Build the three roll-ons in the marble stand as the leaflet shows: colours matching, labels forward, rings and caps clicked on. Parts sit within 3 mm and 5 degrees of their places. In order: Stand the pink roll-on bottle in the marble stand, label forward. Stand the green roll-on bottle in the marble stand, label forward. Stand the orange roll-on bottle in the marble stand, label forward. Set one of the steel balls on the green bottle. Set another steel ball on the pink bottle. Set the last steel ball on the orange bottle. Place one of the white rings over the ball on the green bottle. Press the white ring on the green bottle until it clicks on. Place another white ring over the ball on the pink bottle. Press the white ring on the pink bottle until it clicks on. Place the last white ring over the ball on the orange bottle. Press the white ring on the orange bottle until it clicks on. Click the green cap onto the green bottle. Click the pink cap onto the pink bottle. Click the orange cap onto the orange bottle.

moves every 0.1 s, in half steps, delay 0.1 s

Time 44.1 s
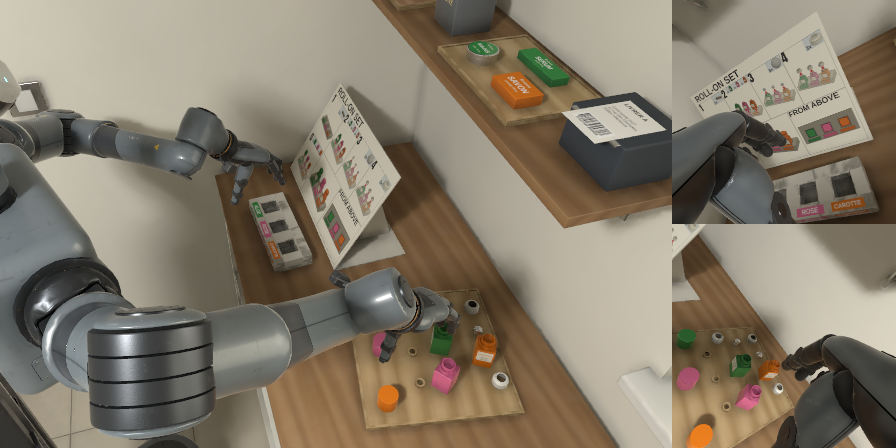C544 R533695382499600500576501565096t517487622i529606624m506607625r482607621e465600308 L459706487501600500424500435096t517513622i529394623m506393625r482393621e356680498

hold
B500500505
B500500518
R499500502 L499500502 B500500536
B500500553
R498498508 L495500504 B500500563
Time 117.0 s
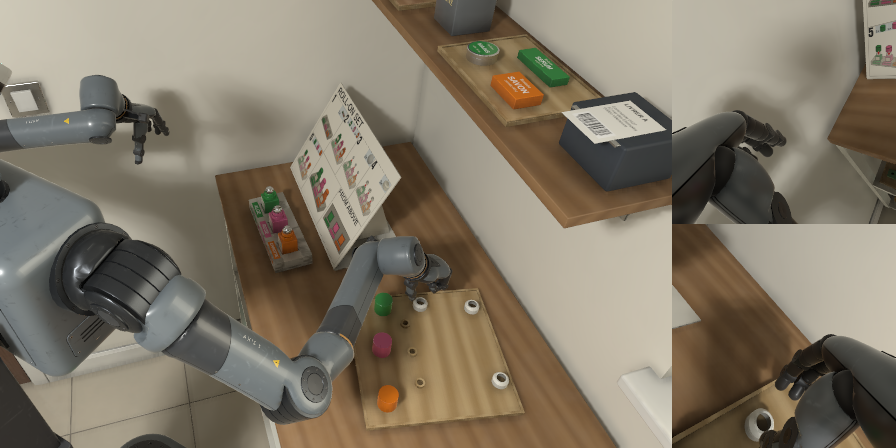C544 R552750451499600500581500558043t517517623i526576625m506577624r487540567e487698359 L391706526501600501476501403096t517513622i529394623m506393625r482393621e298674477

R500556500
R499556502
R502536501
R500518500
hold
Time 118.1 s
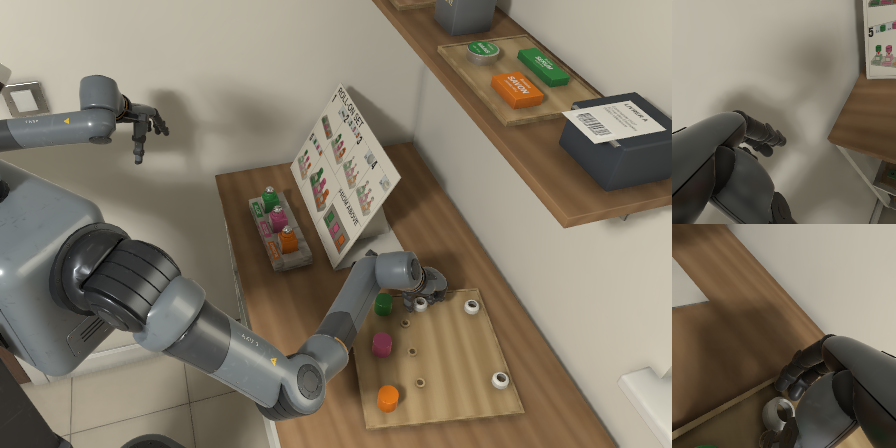C544 R552761451499600500581500558040t517518623i526574625m506574624r487540567e485700362 L391706526501600501476501403096t517513622i529394623m506393625r482393621e298674477

Ri500495500m500496500
Rt500505500i500495500m500496500
Rt500505500i499495500m500496500
Rt500505500i499494500m500496500
Rt500506500i499494500m500496501
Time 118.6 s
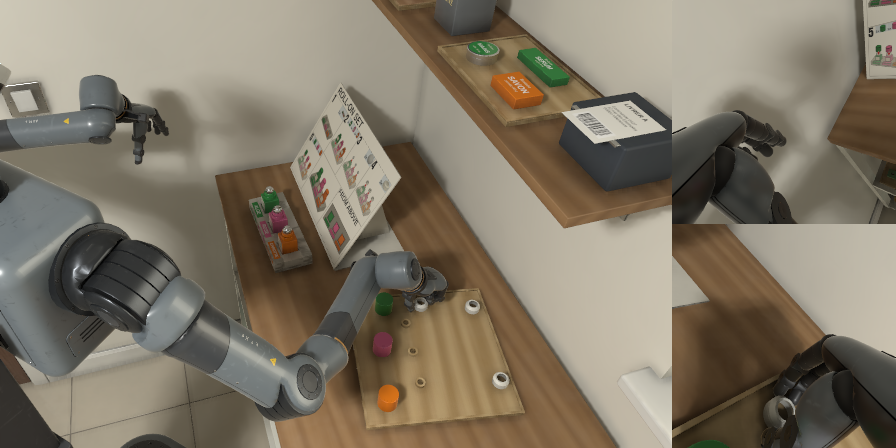C544 R552761451499600500581501558030t517521624i525567625m506568624r487540567e485700362 L391706526501600501476501403096t517513622i529394623m506393625r482393621e298674477

Rt500503500i499494500m500496501
Ri500498500m500500499
Rt501511498i500495498m500497498r500500499
Rt502519495i499493497m500494497r500500497
Rt502523494i499490496m500492497
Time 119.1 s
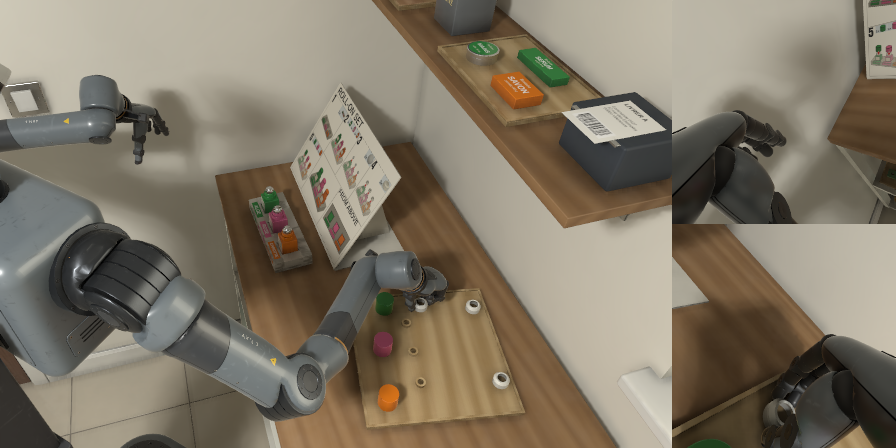C544 R552761451499600500581500558026t516522624i525563625m506566624r487541565e485700362 L391706526501600501476501403096t517513622i529394623m506393625r482393621e298674477

R500498500r500500497
R499468502i499489497m500491497r500500497
R492436505t502518496i499491498m500492498
R467422513501496498500t502516496i499492498m500493498r500500497
R443426522498492499500t502515497r500500497
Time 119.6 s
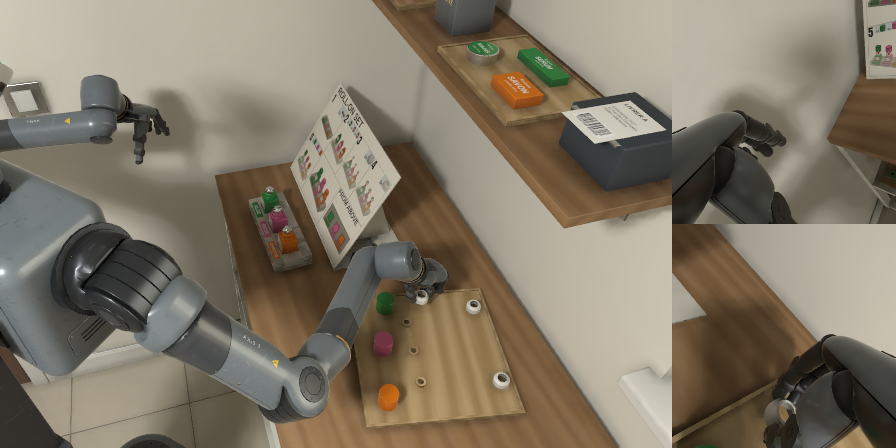C544 R549750453500600501581500559024t516524624i525563625m506566625r487541561e486699359 L391706526501600501476501403096t517513622i529394623m506393625r482393621e298674477

R426442530498490499500t503517496m500492497
R413460536500490500500t503519495i499490497m500491496r500501497e497502498
R406474539499488502500t503521494m500490496
R406482539499486502500
R404486540500484500500i499489497r500501499
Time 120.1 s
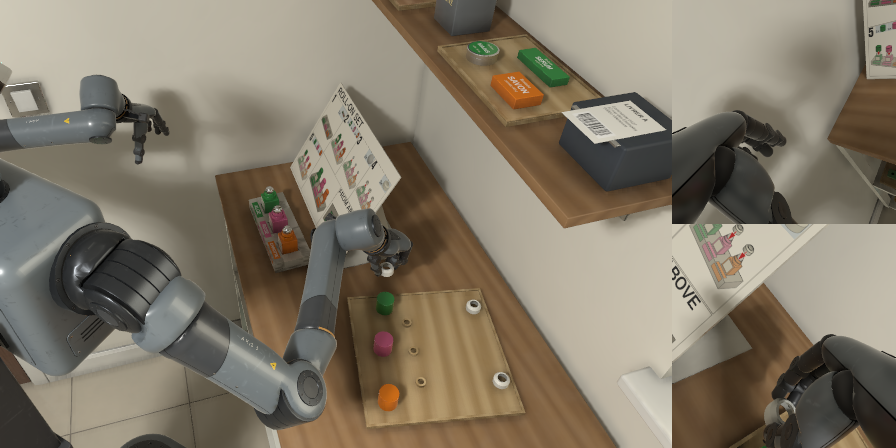C544 R526739462500600500574500567024t517524623i525563625m506566624r487542557e484700359 L391706526501600501476501403096t517513622i529394623m506393625r482393621e298674477

R405488541500484500500
R406488544500486500500
R405488546501486503500t502517496i499491497m500492497r500501500
R408488548501484503500t502515496i499492497
R411486551500482500500t502517496i499491497e495506544
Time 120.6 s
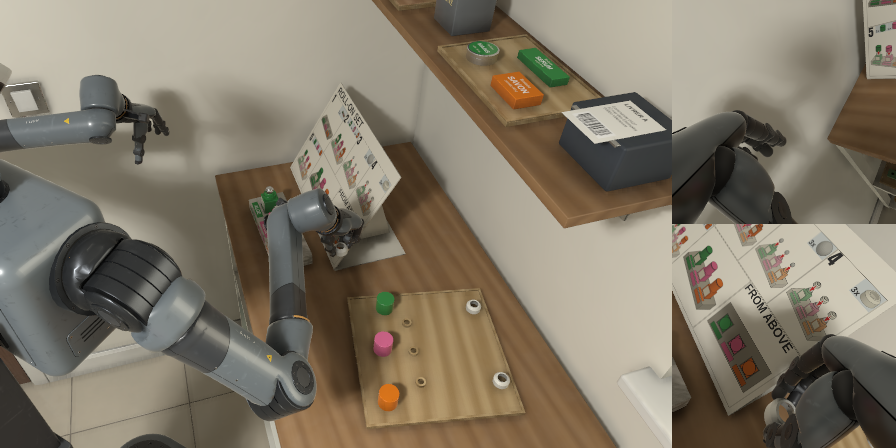C544 R500736474500600500564500577024t516524624i525563625m506566624r486543556e480704366 L391706526501600501476501403096t517513622i529394623m506393625r482393621e298674477

R412486557500484500500t502515497i499492498m500493498e494504552
R418484563500484500500t502516497
R424484569500484500500t502515497
R427484575500484500500
R437484579500486500500
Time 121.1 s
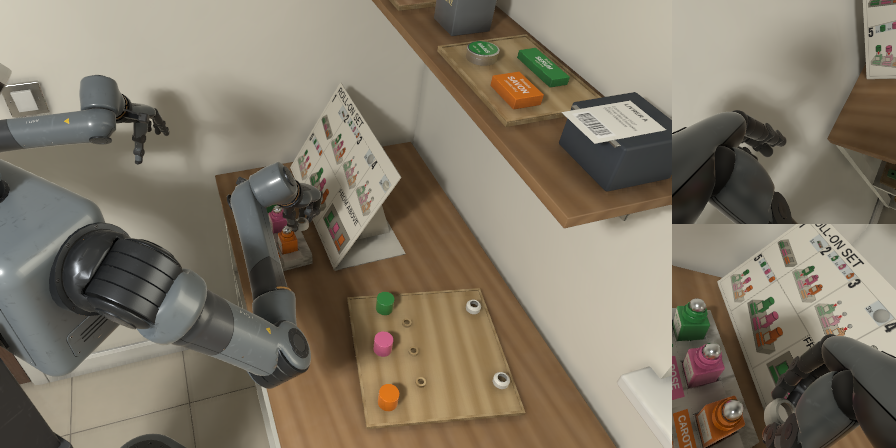C544 R478732492500600500551500586025t517524624i525563625m506566625r486543556e477705384 L391706526501600501476501403096t517513622i529394623m506393625r482393621e298674477

R444482585502486501500
R450482591502486501500t502517496i499491497m500492497
R456484593500486500500t502519495i499490496m500491496
R460492595500488500500t502521494i499489496m500490496
R460502590502490501500
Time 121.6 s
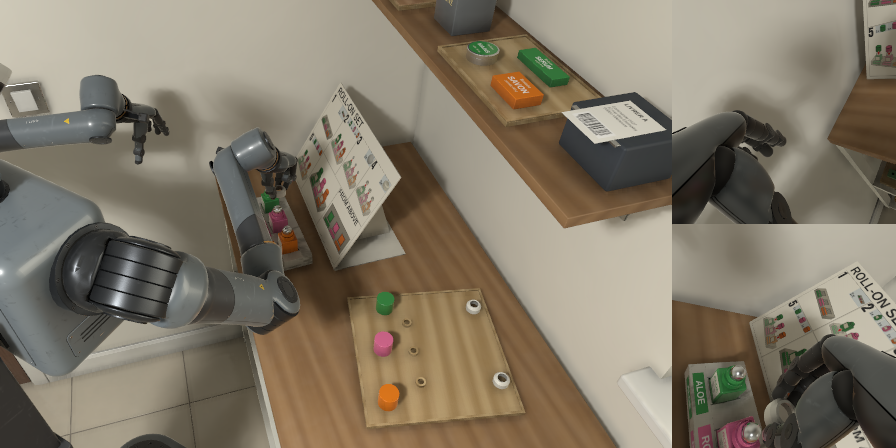C544 R465728516500600499540501592024t516524624i525563625m506566624r486543556e471698407 L391706526501600501476501403096t517513622i529394623m506393625r482393621e298674477

R468520572502492501500i499490497
R481534547502494501500
R494528522
hold
Rt502518495i499491497m500492497
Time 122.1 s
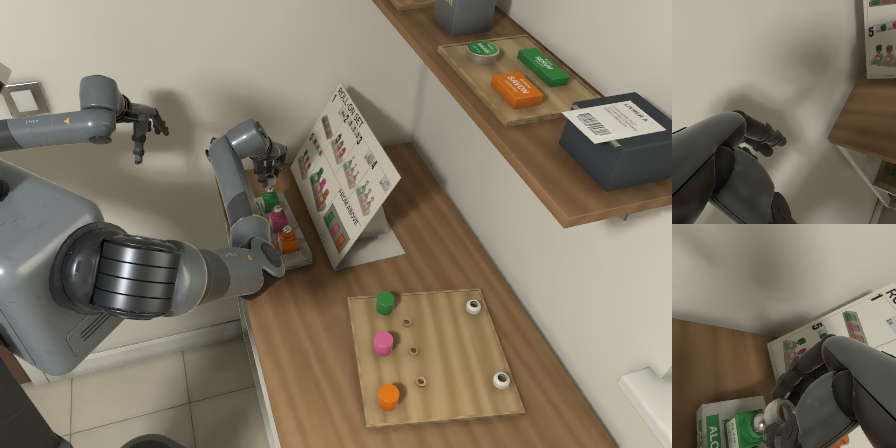C544 R460733528500600500536500593024t516524624i525563625m506566624r486543556e465694416 L391706526501600501476501403096t517513622i529394623m506393625r482393621e298674477

Rt502515497i499493498m500493498
R500504500 L500500500
R496518502
R493532503 L500500500
R493530503
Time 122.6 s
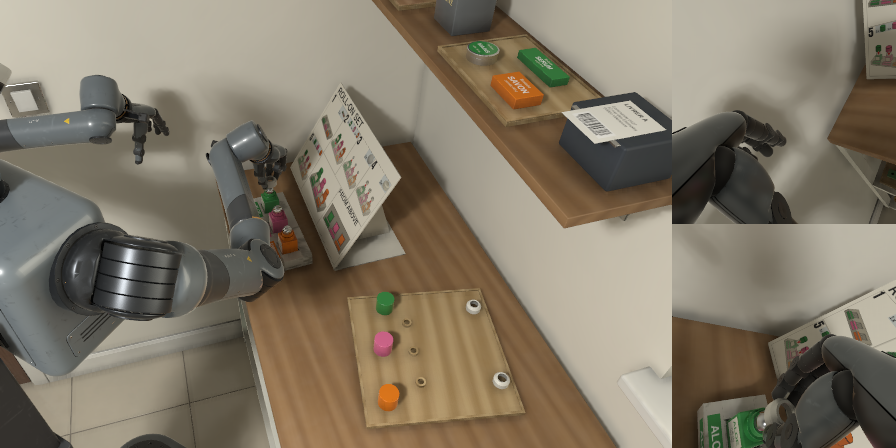C544 R459737528500600500536500593025t516524624i525563625m506566625r486543556e464695416 L391706526501600501476501403096t517513622i529394623m506393625r482393621e298674477

R497524501
R500518500e503500499
R501516498e504498500
R503514499e504498500
R500516500e504498500
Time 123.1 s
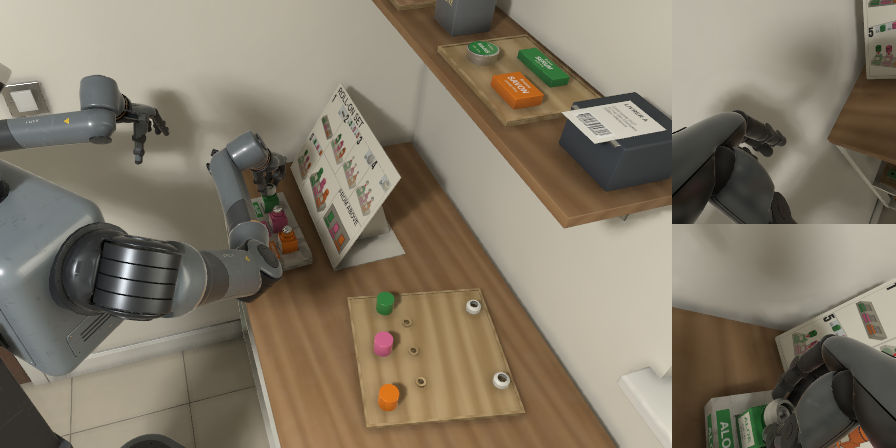C544 R459742528500600500536500593025t516524624i525563625m506566625r486543556e464695416 L391706526501600501476501403096t517513622i529394623m506393625r482393621e298674477

Re504498500
R500504500
Rt502517496i499492498m500492497
Rt502519495i499491497m500491496
Rt502515497i499493498m500493498
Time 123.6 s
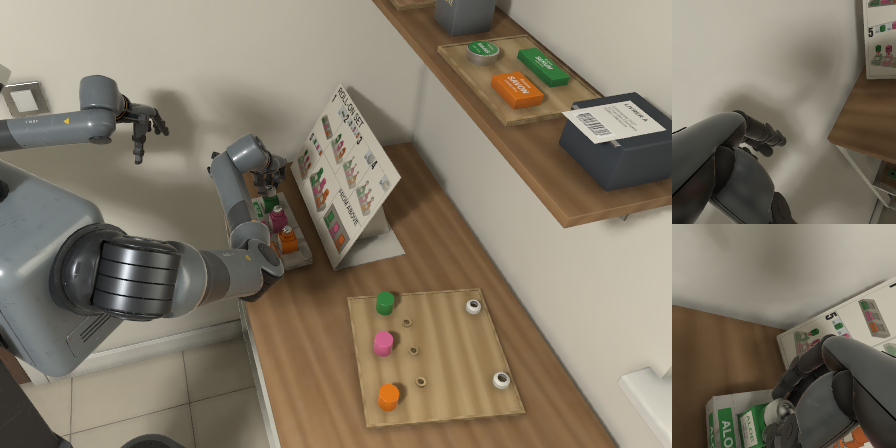C544 R459743528500600500536500593024t516524624i525563625m506566624r486543556e465695416 L391706526501600501476501403096t517513622i529394623m506393625r482393621e298674477

Rt501505499i500498499m500498499
Rt500499500i500501500m500501500
Rt500499500i500502500m500502500
Rt500499500i500502500m500502500
Rt500498500i500503500m500503500
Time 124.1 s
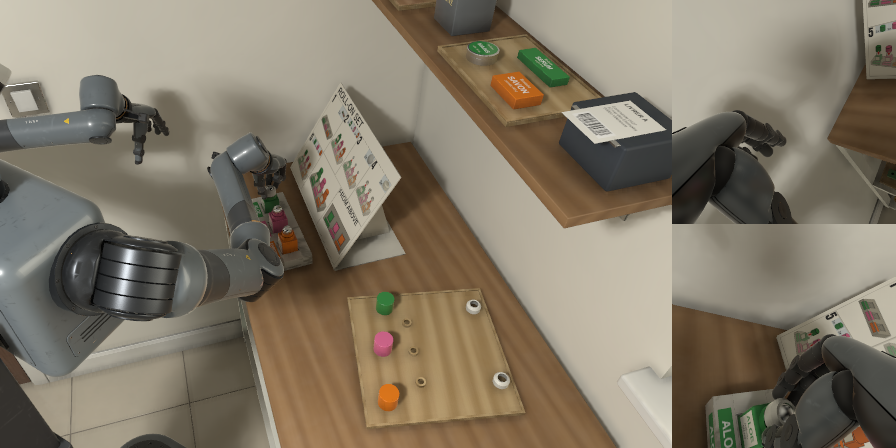C544 R459744528500600500536500593029t516521624i525565625m506568624r486543556e465695416 L391706526501600501476501403096t517513622i529394623m506393625r482393621e298674477

Rt500495500i501507500m500505500r500499502
Ri501508500r500499505
Rt501499500m500503500r500499505
Rt501502500r500499505
R501496498r500499505
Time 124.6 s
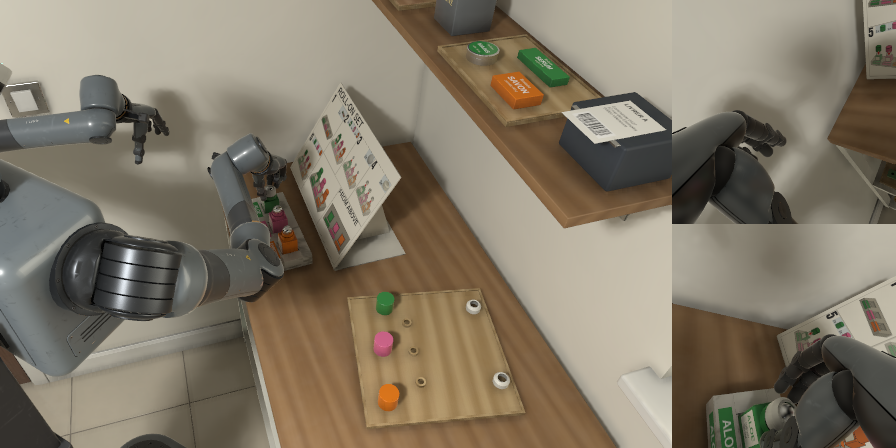C544 R459744528500600500536500593038t517518624i526573625m506573624r487542562e465695416 L391706526501600501476501403096t517513622i529394623m506393625r482393621e298674477

R505476496r500499504
R506460494r500499503
R505470496
R502490497
hold
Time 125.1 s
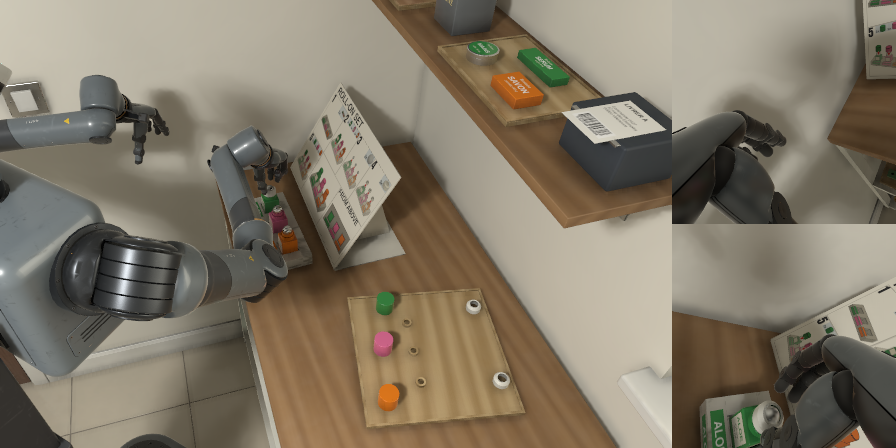C544 R460738527500600500536500593037t517520624i526574625m506573624r487540566e467694416 L391706526501600501476501403096t517513622i529394623m506393625r482393621e298674477

hold
Rt500504500i500497500m500498500
Rt500510500i499491500m500492500
Rt500513500i499488500m500489500
Rt500505499i500498500m500499500
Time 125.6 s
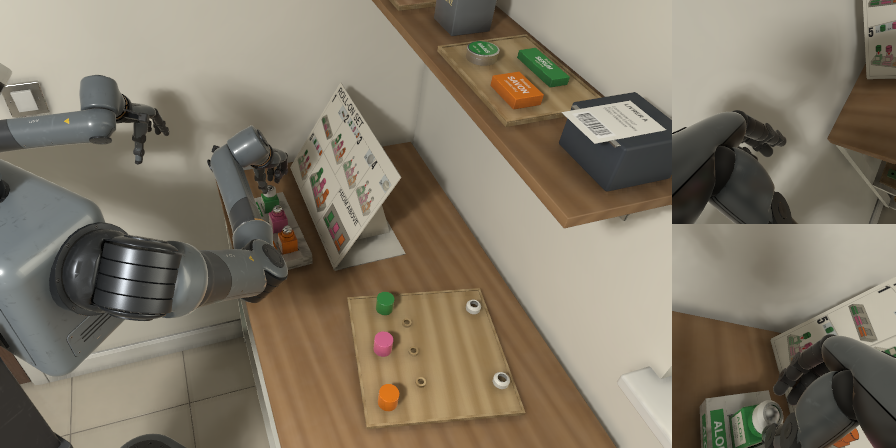C544 R460738527500600500536500593022t517528624i525566625m506566624r487540566e467694416 L391706526501600501476501403096t517513622i529394623m506393625r482393621e298674477

Rt501518494i499491497m500492497r500500498
Rt500503500i500496500m500496500r500500501
Rt501509498i499493499m500494499r500500499
Rt502519492i499489496m500490496r500500498
R500500500t500498500i500499500m500500501r500500501
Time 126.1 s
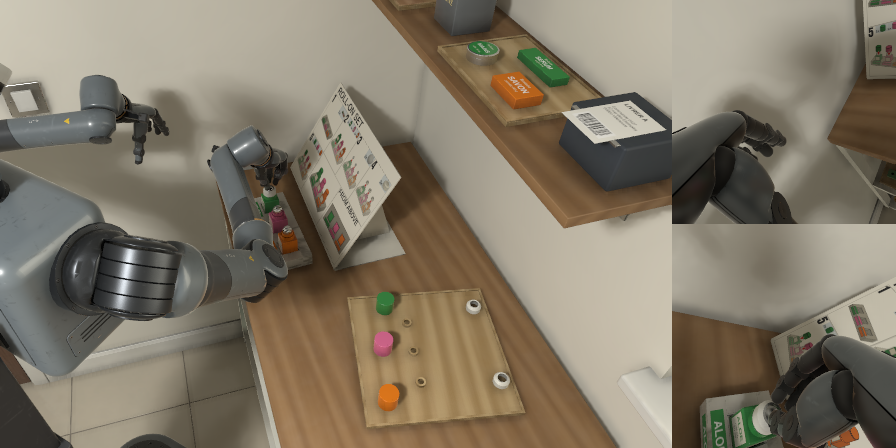C544 R460738527500600500536500593000t518543620i524556623m506558622r487540565e467694416 L391706526501600501476501403096t517513622i529394623m506393625r482393621e298674477

R500504500t500505498i500496499m500496499r500500499
R499508502t499488504i500504502m500505503r500500502
R500514500
R500516500
R501522498t500495502
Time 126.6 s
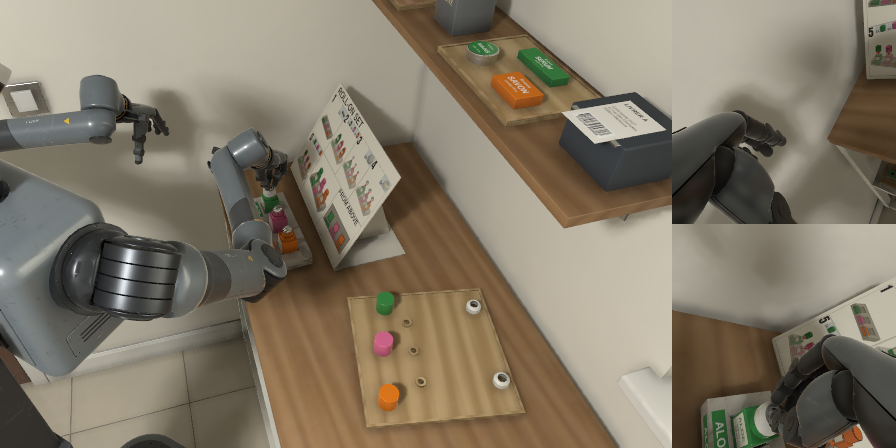C544 R459739528500600501536499593006t517537622i525559625m506559624r487540567e466694416 L391706526501600501476501403096t517513622i529394623m506393625r482393621e298674477

R502528497t500494502i500501500
R504534498t500494502
R504540498t500493502m500502502
R504540498t500492502
L503504507497500501500
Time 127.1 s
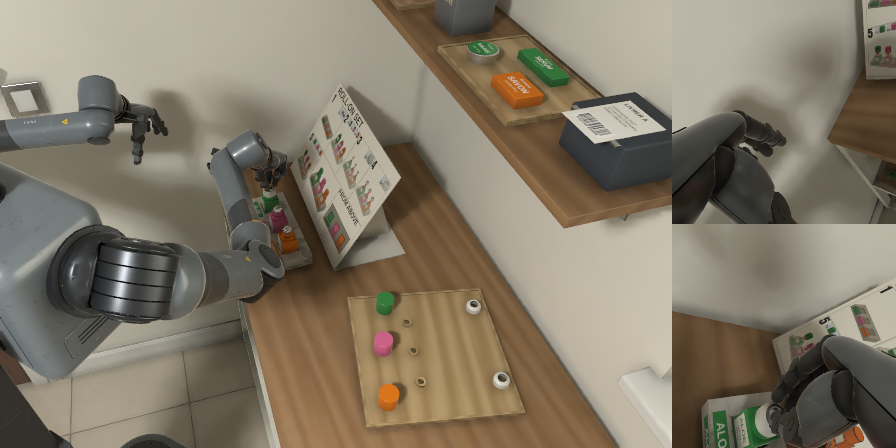C544 R459739528500600502536499593007t516537622i525560625m506561625r487540567e466694416 L391706525501600501476501403096t517513622i529394623m506393625r482393621e298674477

Rt501490503m500500499
Rt501490503m500499499
R504538498t501489503
R504524498t501489503
R504506498t501488503
R504494498t501488503 L503502507
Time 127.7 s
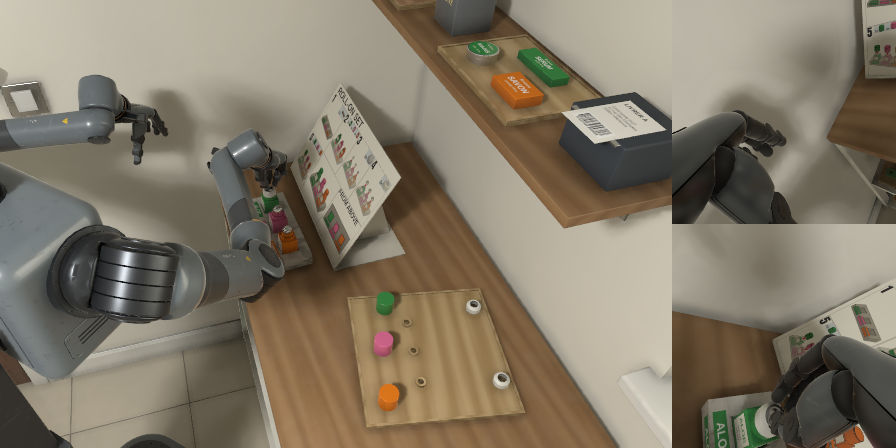C544 R459739528499600501536500593009t518535623i525560625m506560624r487540567e466694416 L391706525501600500476500403096t517513622i529394623m506393625r482393621e298674477

R502484497t500494502
R502482497t499504499
R502490497t499507498
Rt499507498 L501500498
hold
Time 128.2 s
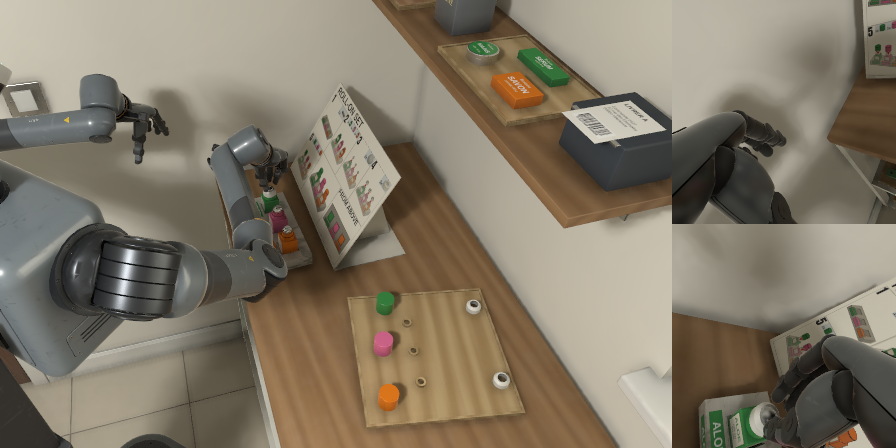C544 R460737527500600500536500593013t517531624i525560625m506560624r487540567e467694416 L391706525501600500476500403096t517513622i529394623m506393625r482393621e298674477

hold
hold
R504474481t500494500i501506500m500506500
R512452461t500489500i501512500m500512500
R523462434500502500500t500489500m500512500e541516448
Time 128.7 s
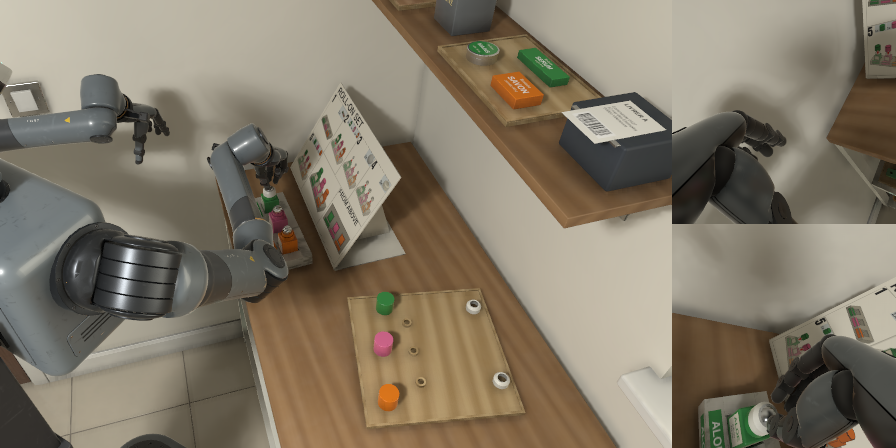C544 R460733525500600500536500593016t516530624i525563625m506563624r487540567e469695413 L391706526501600500476500403096t517513622i529394623m506393625r482393621e298674477

R532484412500504500500e543524425
R535500399500506500500
R536508398497506501500i500501500
R537512403497506501500 L497500501
R544516407498506499500 L497500501
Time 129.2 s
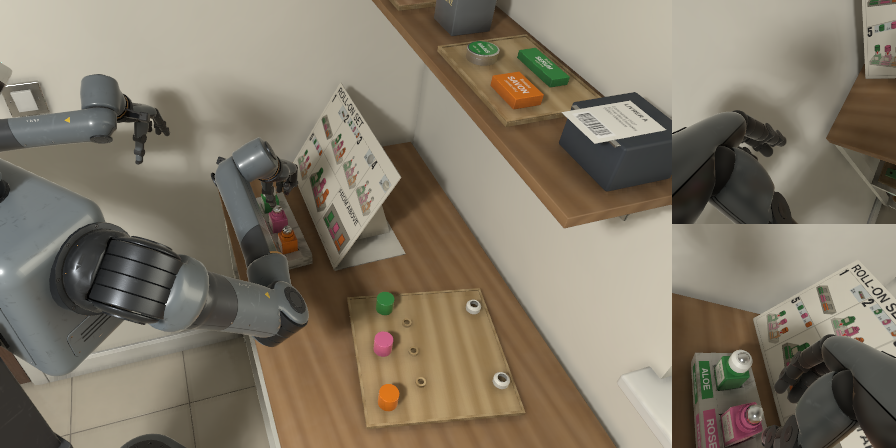C544 R469730501500600501540500592035t516521623i526572625m506573624r487540567e479702389 L392706525501600500476500403096t517513622i529394623m506393625r482393621e298674477

R555516412498506499500
R567514416499508502500
R575514426499508502500e523490418
R582514433498508499500
R588510443498508499500
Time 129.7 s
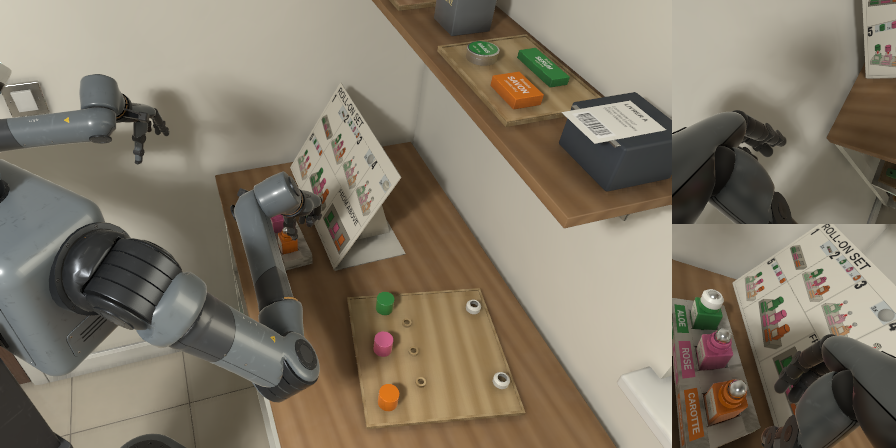C544 R486734479500600500546500589035t516521623i526573625m506573624r487540567e484701366 L391706525501600500476500403096t517513622i529394623m506393625r482393621e298674477

R592510452500508500500
R597510458500508500500
R599510464500508500500
R600508469500508500500
R602506475500508500500
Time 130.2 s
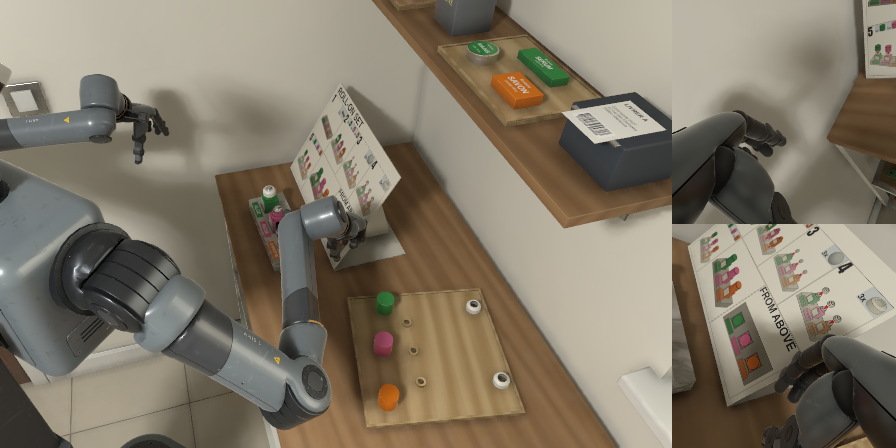C544 R512737467500600500552500585035t516521624i526573625m506573624r487540567e488696356 L391706526501600500476500403096t517513622i529394623m506393625r482393621e298674477

R604506474498508499500
R602506475500508500500e520476498
R600506474501508498500e520476502
R603506473501508498500
R602508475500508500500
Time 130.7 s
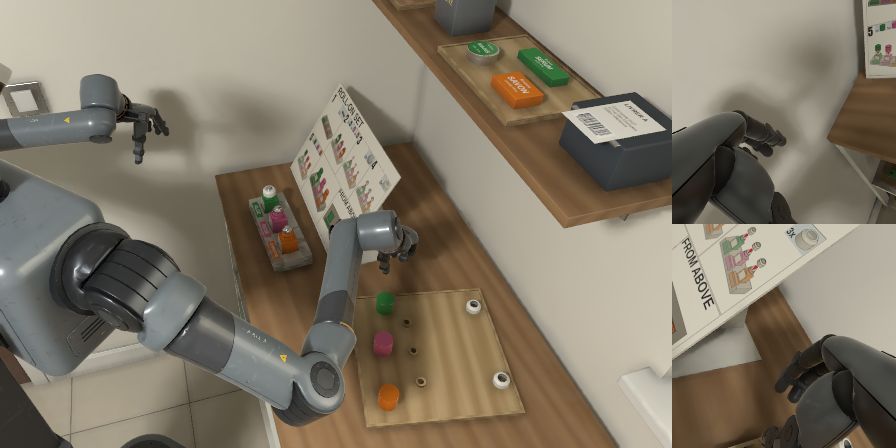C544 R540739460500600500559500581035t516521623i526573625m506573624r487540567e493690357 L391706526501600500476500403096t517513622i529394623m506393625r482393621e298674477

R602506475500508500500
R602508475500506500500
R602512475501506498500
R599520475499506497500
R592528476499506497500
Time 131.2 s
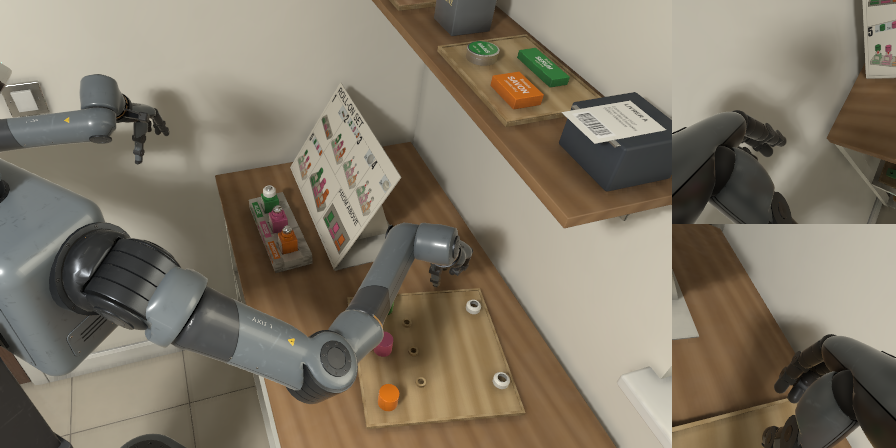C544 R568742453499600500563500577035t516521623i526573625m506573624r487540567e497685366 L391706526501600500476500403096t517513622i529394623m506393625r482393621e298674477

R571540482
R546546490500502500500
R522532495
hold
hold
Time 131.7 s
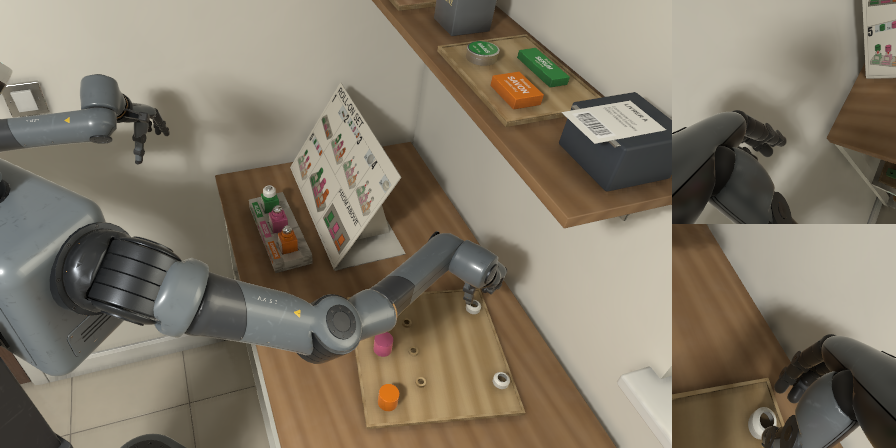C544 R582751449499600500565500576035t516521623i526573625m506573624r487540567e498684377 L391706526500600500476500403096t517513622i529394623m506393625r482393621e298674477

hold
R503510502500512500500
R507522504500524500500
R505532503500524500500
R503538502500520500500
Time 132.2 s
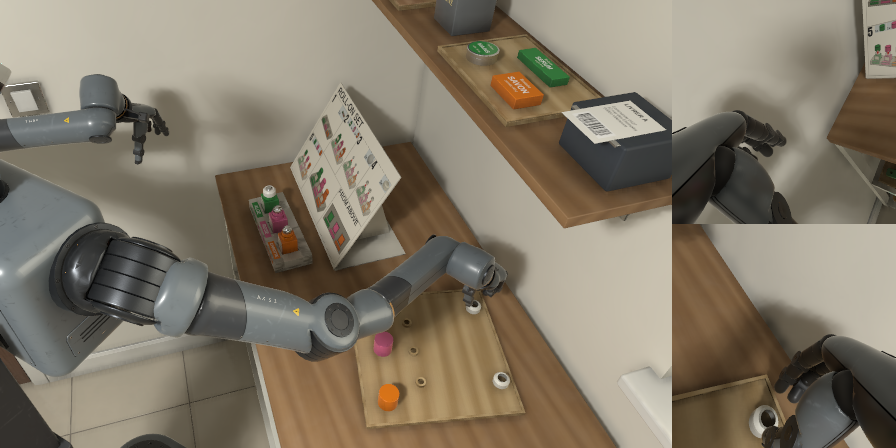C544 R583754450499600500573500568035t516521623i526573625m506573624r487540567e497685380 L391706526500600500476500403096t517513622i529394623m506393625r482393621e298674477

R502538501500512500500
R500530500
R501516498
hold
hold
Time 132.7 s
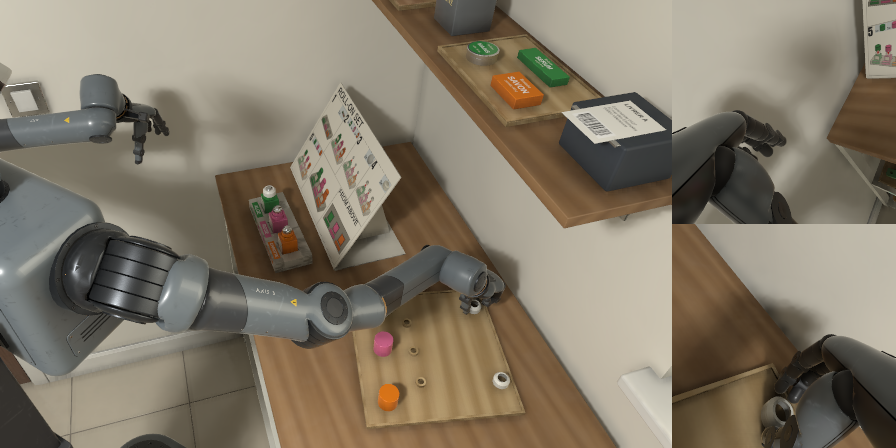C544 R583761450500600500578500563035t516521624i526573625m506572624r487540567e495686386 L391706526501600500476500403096t517513622i529394623m506393625r482393621e298674477

hold
Rt500505500i500495500m500496501
hold
Rt500505500i500495500
Rt500501500m500495500
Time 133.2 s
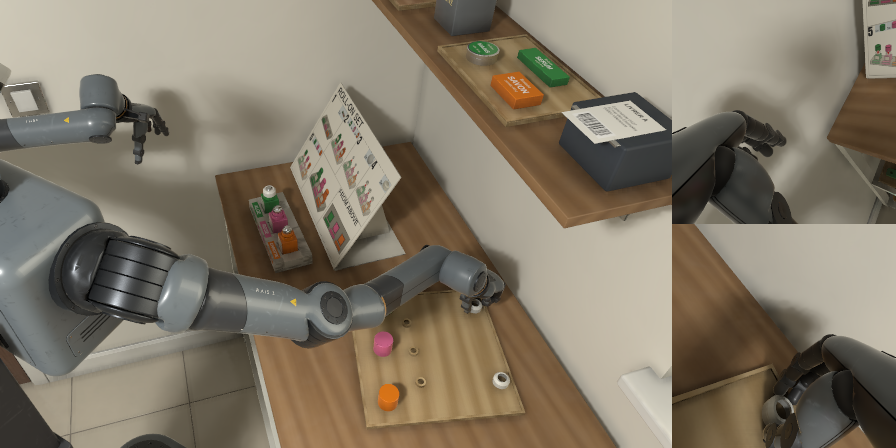C544 R583761450500600500578500563028t516525624i526569625m506569625r487540567e495686385 L391706526501600500476500403096t517513622i529394623m506393625r482393621e298674477

Ri500499500m500499500
Rt501508498i500496499m500497499r500500499
Rt502516496i499493498m500494498r500500497
Rt502520494i499490497m500492497
R498484499t502519495m500492497r500500497
R498452499m500491497r500500497
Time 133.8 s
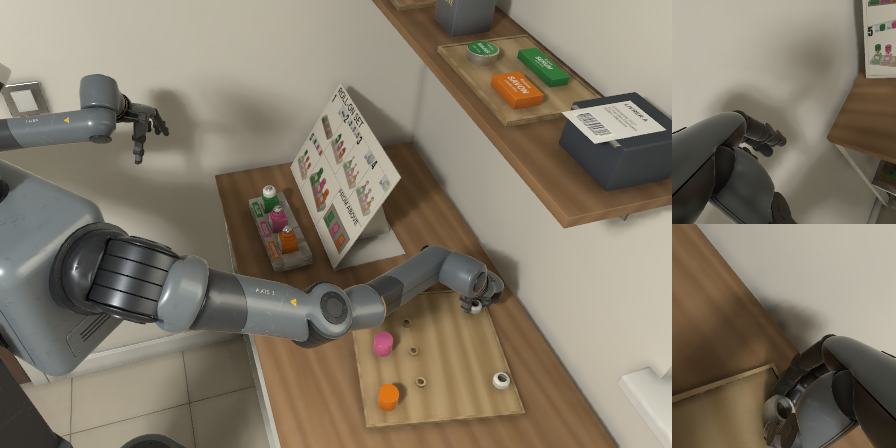C544 R583761450499600500578500563024t516527623i525567624m506568624r487540564e495686384 L391706526501600500476500403096t517513622i529394623m506393625r482393621e298674477

R490422501r500500497
R473408507500496500500r500500497
R451414512500492500500
R430430519500492500500r500501497e505496438
R414450523500492500500
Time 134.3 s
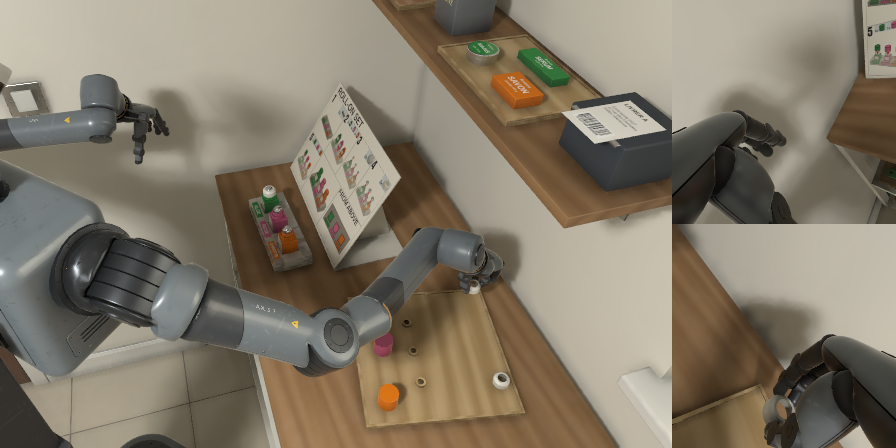C544 R575740452500600500576500565024t516527623i525567624m506568624r487540560e497685367 L391706525500600500476500403096t517513622i529394623m506393625r482393621e298674477

R406470525500490500500
R400484526499490502500r500501498
R397492527499488502500
R397498527501488503500
R397500527501488503500
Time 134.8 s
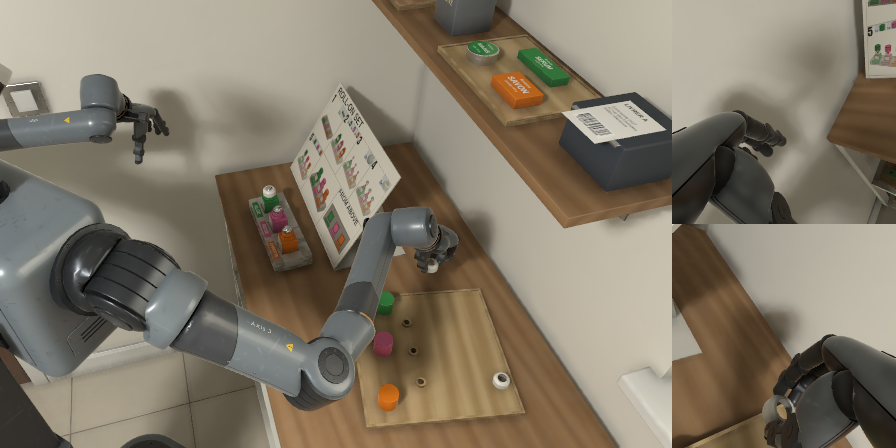C544 R549734458501600500569500572024t516527623i525567624m506568624r487542557e494689358 L391706526500600500476500403096t517513622i529394623m506393625r482393621e298674477

R399500528499488502500
R399498528500488500500
R398498530500488500500
R402498532499488502500
R403498537499488502500
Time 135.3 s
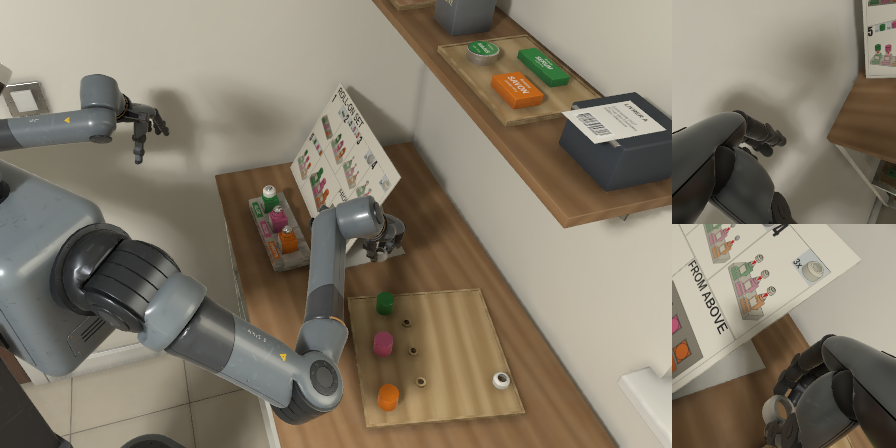C544 R522733466500600500561500579024t516527623i525567624m506568624r487542556e490695359 L391706526500600500476500403096t517513622i529394623m506393625r482393621e298674477

R404496543500490500500e491514530
R407496547500490500500t501517495i499491498m500492497r500501500
R411496551499488502500t502518495
R412498557501488503500t501516496i499492498m500493498
R418498563502490501500t502517495i499491497m500492497
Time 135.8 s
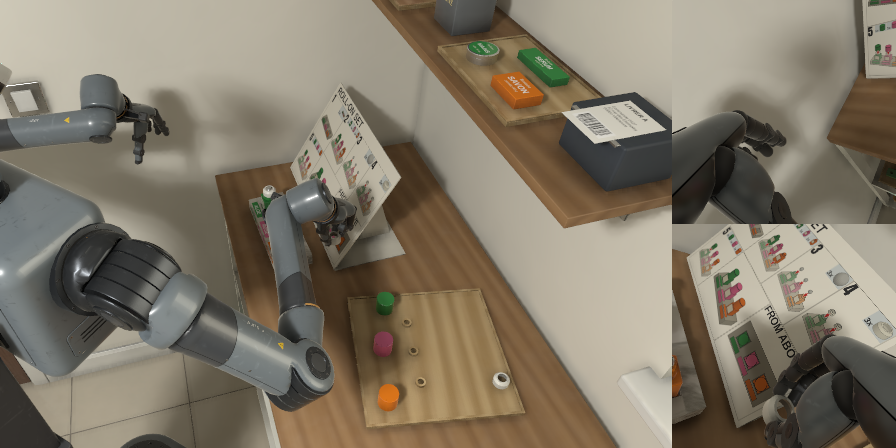C544 R496732479500600500553500585024t516527623i525567625m506568624r486543556e487699370 L391706526500600500476500403096t517513622i529394623m506393625r482393621e298674477

R422496568500490500500t501512497i500493498m500494498
R427494575500490500500
R430496577500490500500
R432500578500492500500t502513497
R438504572500494500500t502515496
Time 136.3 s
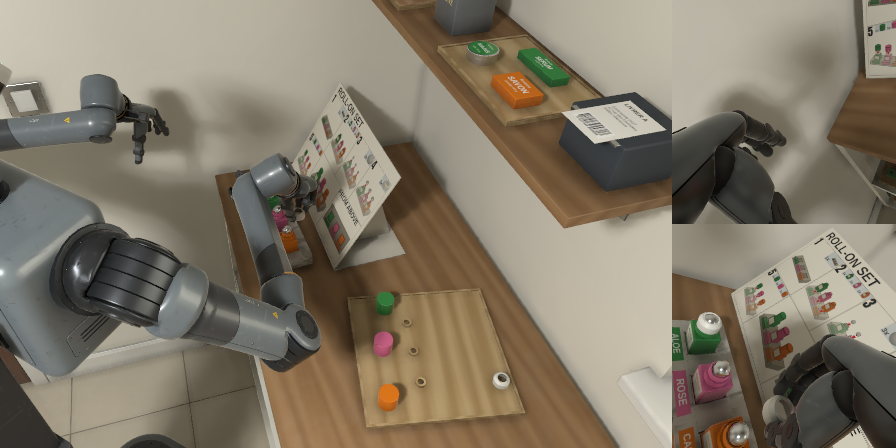C544 R476731498500600499545501590025t516526623i525567624m506568624r486543556e480700391 L391706526500600500476500403096t517513622i529394623m506393625r482393621e298674477

R448512560502494501500t502517495i499492498m500492497e476492556
R467512539t502519495i499490498m500491497
hold
Rt502515496i499492498m500493497
R502500497t501512497i500493498m500494498
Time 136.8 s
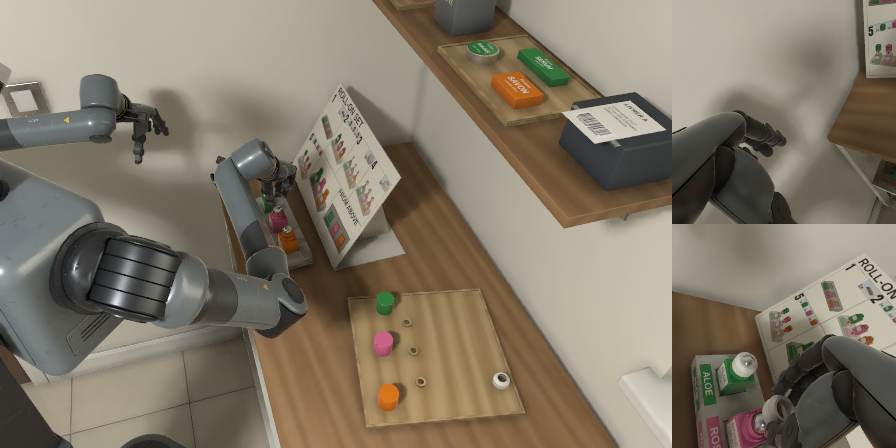C544 R466733510500600500542500591024t516527623i525567625m506568624r486543556e476699400 L391706526500600500476500403096t517513622i529394623m506393625r482393621e298674477

hold
L500500500
R499502502
R497516501
R496530500
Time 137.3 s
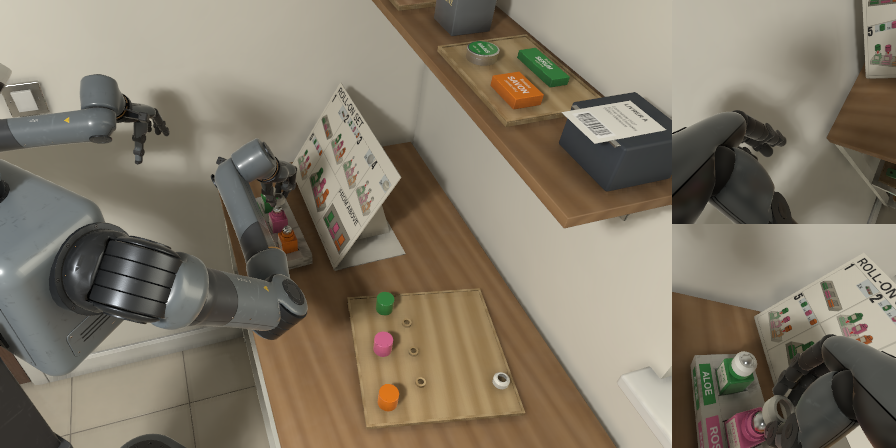C544 R466734510500600500542500591025t516526623i525567624m506568624r486543556e476700400 L391706526501600500476500403096t517513622i529394623m506393625r482393621e298674477

R498530499
R500522500
R501518498
R498516499
R500514500
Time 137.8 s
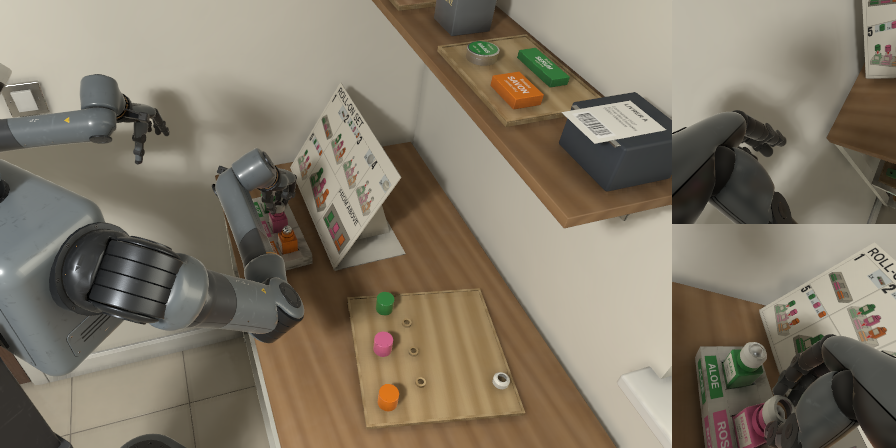C544 R466741509500600500542500591025t516526623i525567624m506568624r486543556e474701399 L391706526501600500476500403096t517513622i529394623m506393625r482393621e298674477

R500514500
R500510500
hold
Rt502515496m500493498
Rt502517495i499492498
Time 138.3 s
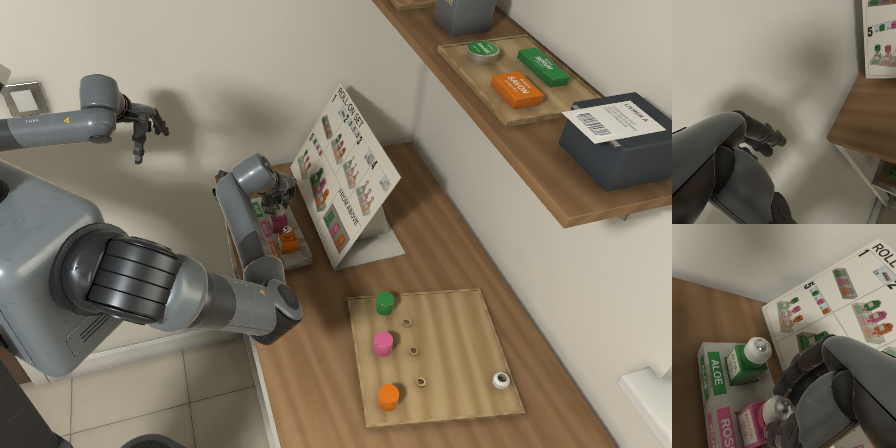C544 R466743509500600500542500591025t516526623i525567624m506567624r486543556e474702399 L391706525501600500476500403096t517513622i529394623m506393625r482393621e298674477

Rt502514497i500493499m500494498
Rt500505499i500498499m500498499
Rt500499500i500501500m500501500
Rt500499500
Rt500498500i500502500m500502500
Rt500498500i500503500m500503500
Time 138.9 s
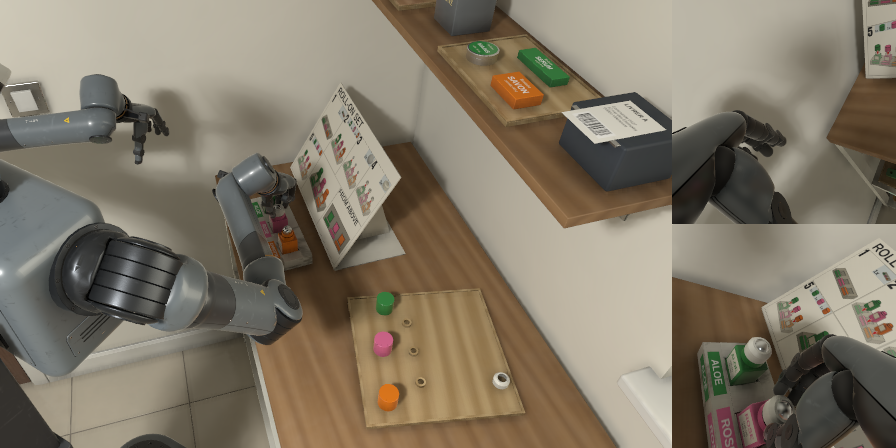C544 R466743509500600500542500591028t516524623i525568624m506569624r486543556e474702399 L391706526501600500476500403096t517513622i529394623m506393625r482393621e298674477

Rt500497500i500504500m500504500
Rt500497500
Rr500499502
Rt501499500r500498506
R500496500r500497507
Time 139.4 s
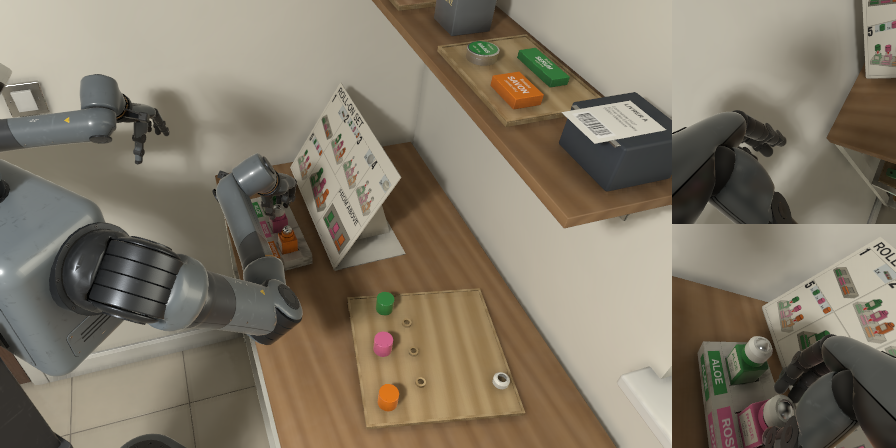C544 R466743509499600500542500591036t516521623i526572624m506573624r487542557e474702399 L391706526501600500476500403096t517513622i529394623m506393625r482393621e298674477

R503478499r500498506
R504462498i500501500r500500505
R502472497
hold
Rr500500501
